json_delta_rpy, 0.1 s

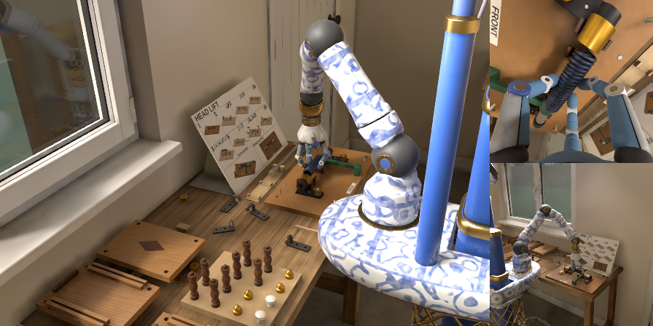R 384 -276 71, 0 -1 -100, 100 0 0, 29, tips 0 -31 147, 15 11 144, -15 11 144. Base. Camera -153 1141 893, 43 -77 -47, -88 -46 -5

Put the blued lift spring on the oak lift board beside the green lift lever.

{"arm": {"position": {"x": -0.7, "y": 0.1, "z": -2.3}, "grip": 0.10}}
